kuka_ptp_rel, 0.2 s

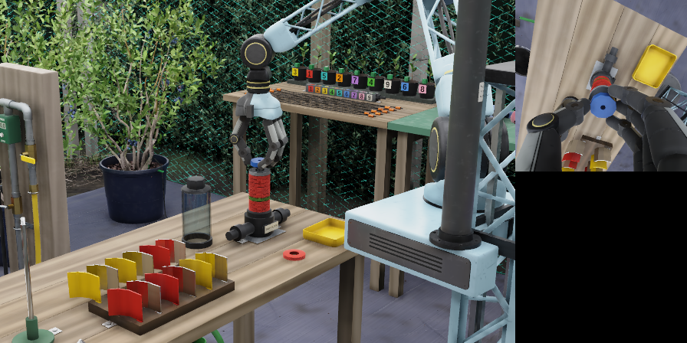R joints 44 41 63 110 -44 57 -168, 667 19 213, 0 0 -100, -89 -45 0, 40, tips 0 -29 175, 30 20 177, 0 34 179, -30 21 176. Torso joints 513. Camera -770 1302 745, 72 -64 -28, -66 -75 0

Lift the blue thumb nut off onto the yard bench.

PTP_REL {A1 0.16, A2 0.15, A3 0.11, A4 -0.21, A5 0.15, A6 0.19, A7 -0.44}
GRIP(25.3)
